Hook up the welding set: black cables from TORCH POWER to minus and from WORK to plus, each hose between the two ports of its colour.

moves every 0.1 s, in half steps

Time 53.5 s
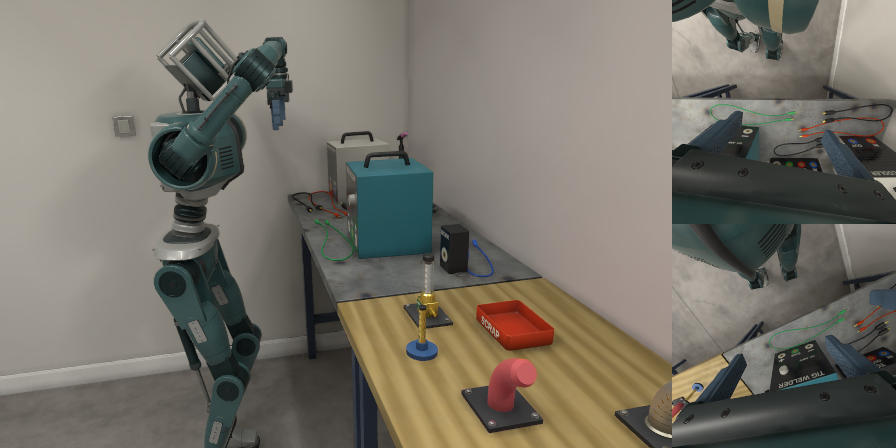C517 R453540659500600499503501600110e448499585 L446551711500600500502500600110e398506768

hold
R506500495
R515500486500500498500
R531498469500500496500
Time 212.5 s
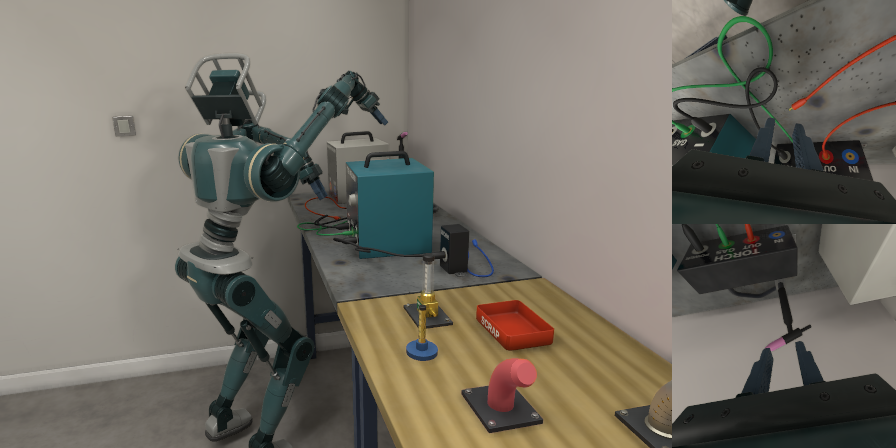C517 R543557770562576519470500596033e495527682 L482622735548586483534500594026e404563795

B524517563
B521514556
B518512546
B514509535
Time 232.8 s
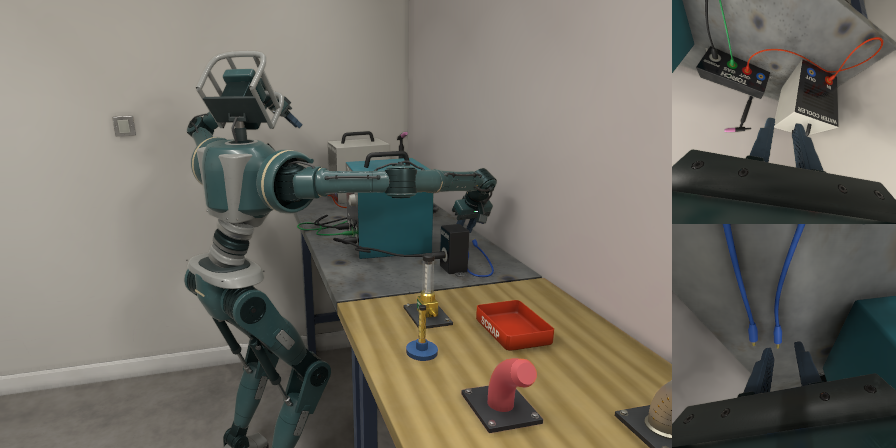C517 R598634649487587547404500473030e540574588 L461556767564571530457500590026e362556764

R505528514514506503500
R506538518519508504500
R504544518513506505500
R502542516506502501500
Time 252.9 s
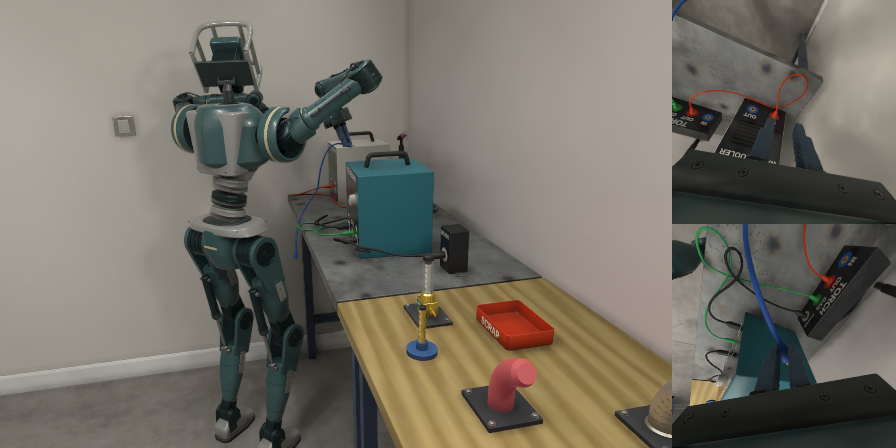C517 R507571721534593486561490578012e521508662 L435581813540591515465500594026e337535806

hold
hold
hold
hold
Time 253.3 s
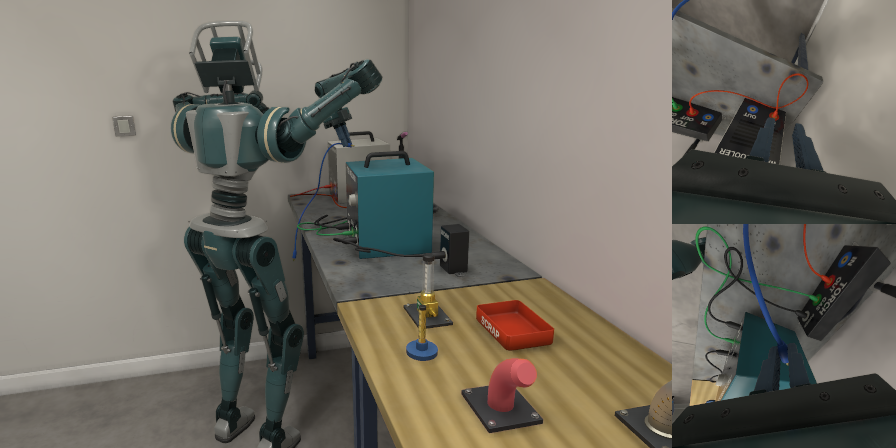C517 R507571721534593486561490578012e521508662 L435581813540591515465500594026e337535806

hold
hold
hold
R502496504
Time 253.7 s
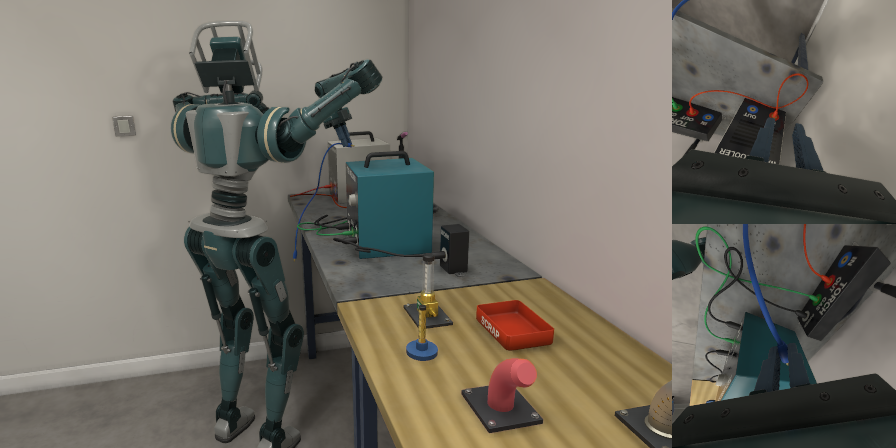C517 R507570721534593486561490578012e521508662 L435581813540590515465500594026e337535806

R505488510
R508478517
R513468525
R515458531
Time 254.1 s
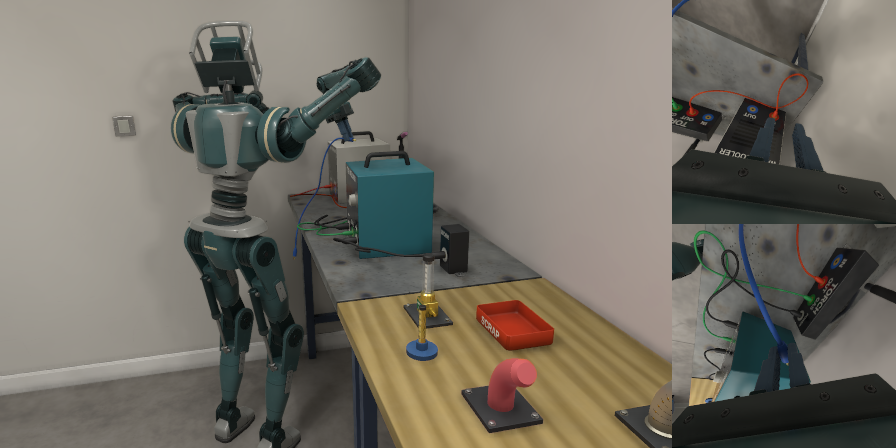C517 R509565725534593485561490578012e520506664 L435581813540590515465500594026e337535806

R518454534
R520452536
R520452536
R520452536
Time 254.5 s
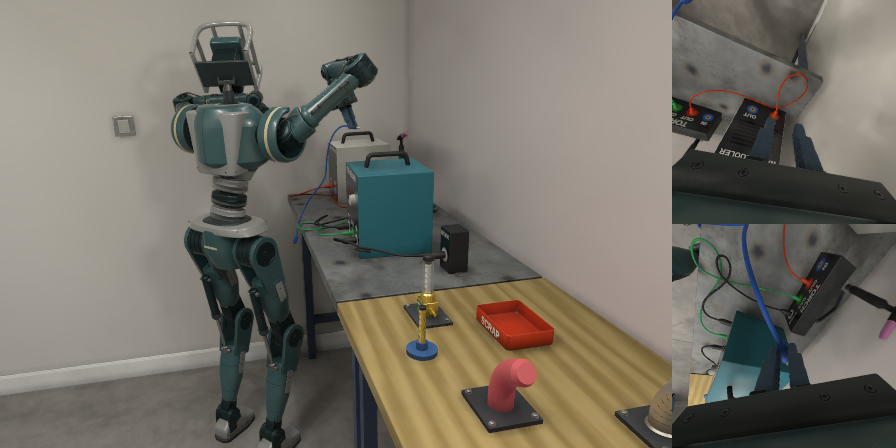C517 R513555733534593485561490578012e518503669 L435581813540591515465500594026e337535806

R520450538e482480526
R520450538e481480528
R518452536e483482528
R518452536
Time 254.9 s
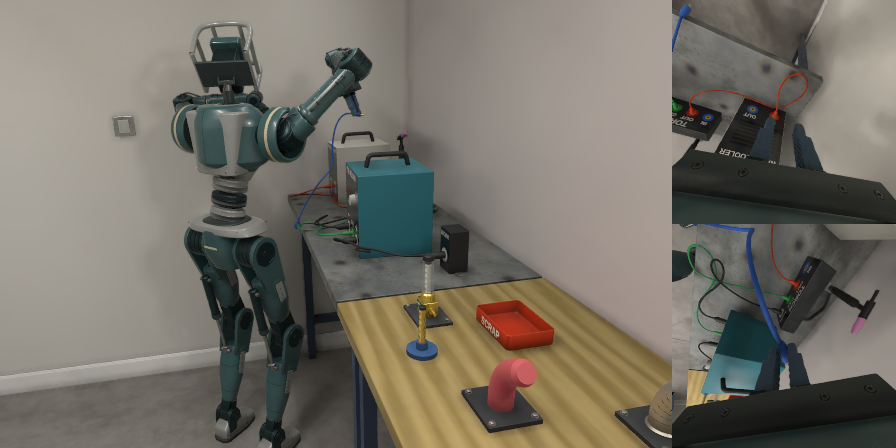C517 R517544741534593485561490578012e514499675 L435581813540590515465500594026e337535806

R520454536
R517458532
R515464529
R512470523
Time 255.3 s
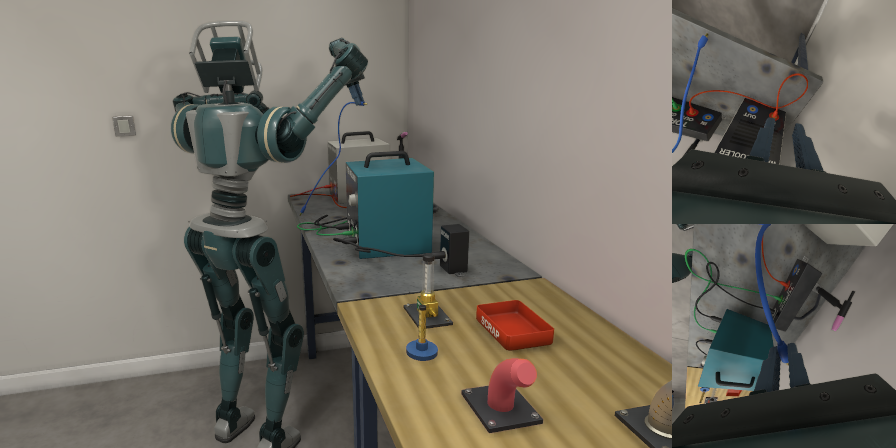C517 R521535748534593485561490578012e511497682 L435581813540590515465500594026e337535806

R510478517
R505484512
R503490506
R502494502
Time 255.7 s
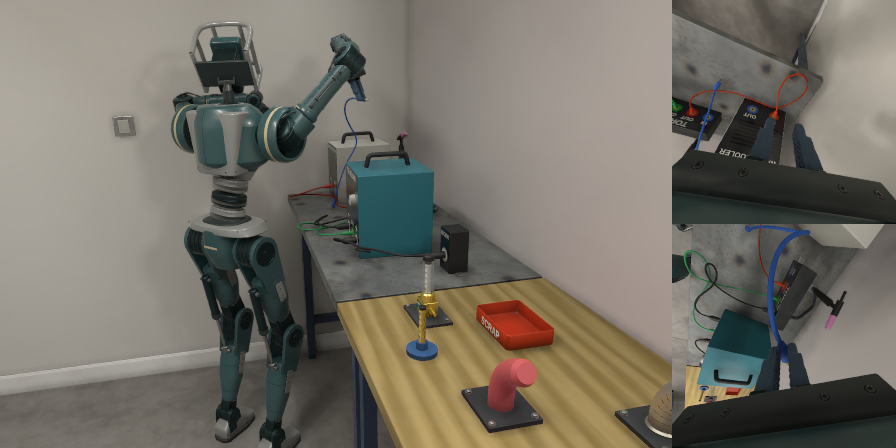C517 R522532750534593485561490578013e510496685 L435581813540591515465500594026e337535806

hold
hold
hold
hold
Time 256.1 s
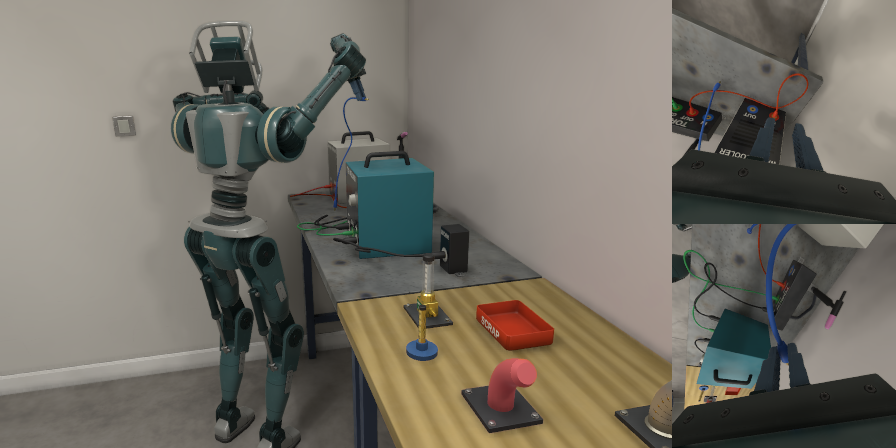C517 R522532750535593485561490578012e510496685 L435581813540591515465500594026e337535806

hold
hold
hold
hold
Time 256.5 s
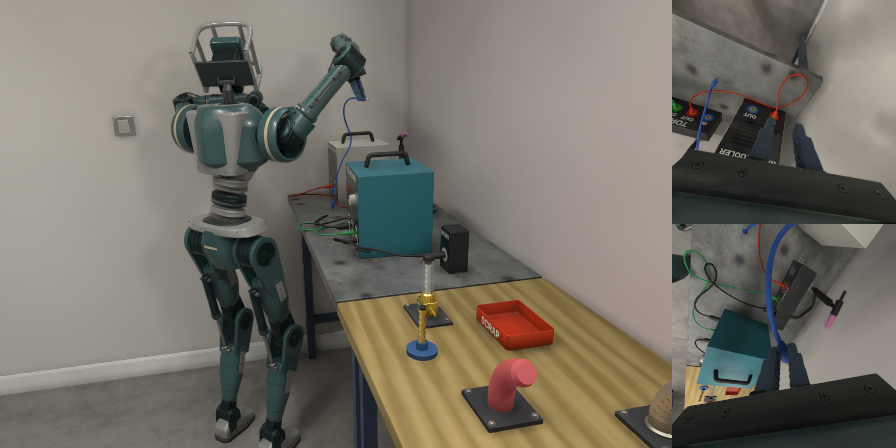C517 R522532750535593485561490578012e510496685 L435581813540591515465500594026e337535806

hold
hold
hold
hold
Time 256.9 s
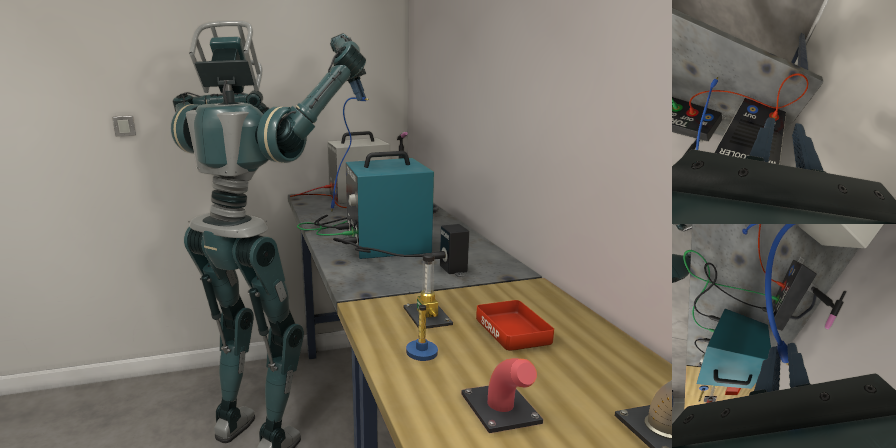C517 R522532750535593485561490578013e510496685 L435581813540590515465500594026e337535806

hold
L504504498496496502510
L509510493490492503500
L517520488484486506500
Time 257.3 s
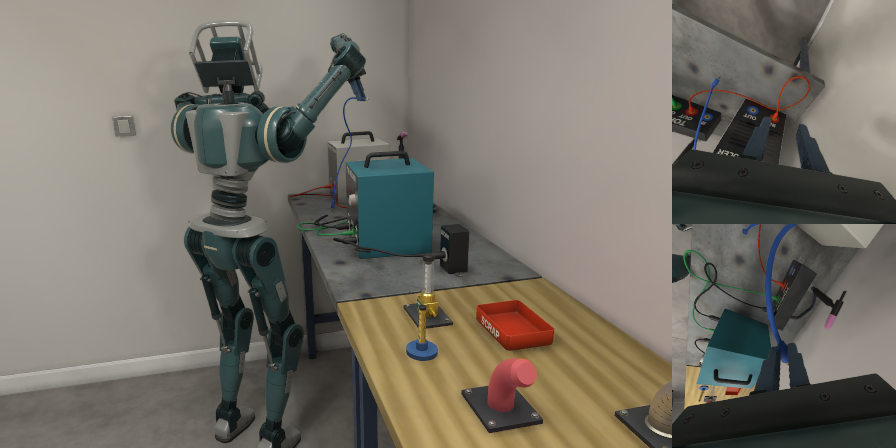C517 R522532750535593485561490578013e510496685 L436583812538592512461504592036e339535807

L520526484479480508500
L524530481477478508500
L526530481475476509500
L526530479473476509500
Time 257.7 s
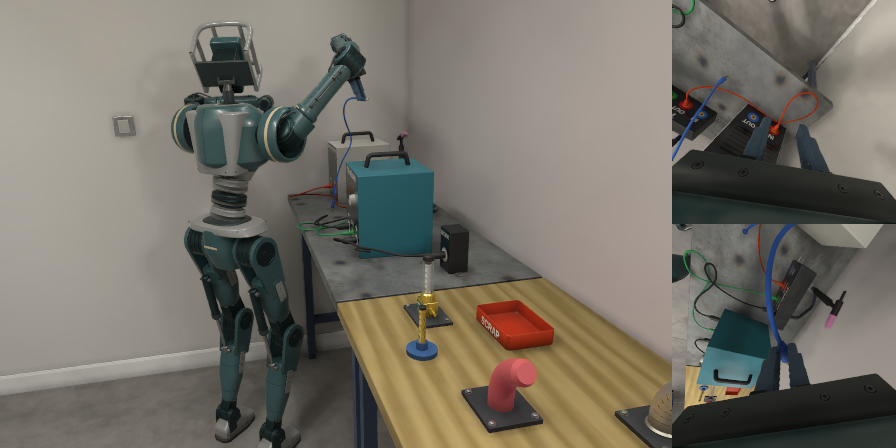C517 R522532750535593485561490578013e510496685 L442589808530595501445517582036e348536809

L526530479473476509500
L526530481475476511500
L526530481475476511500
L528528479475476509500
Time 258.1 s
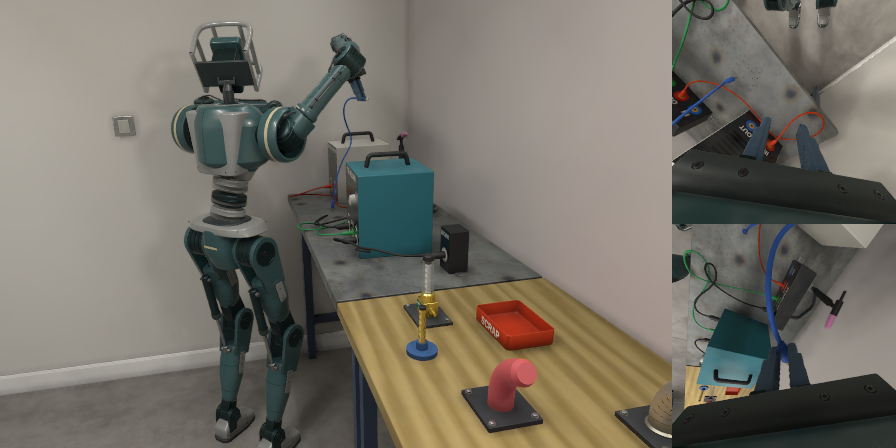C517 R522532750535593485561490578013e510496685 L447596803524596487430527566036e357539811

L528528479475476509500
L528528479475476509500e538514502
L528530481475476509500e532512501
R500500500 L528530481473476509500
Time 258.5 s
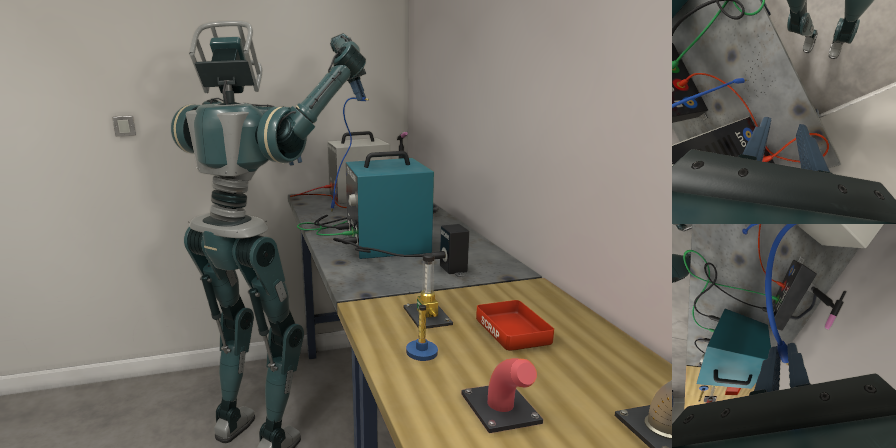C517 R522532750535593485561490578013e510496685 L453602798521594472417532546036e365542811

L528528479473476509500
L528526479475476509500
L530526481475476509500
L530528481475476509500
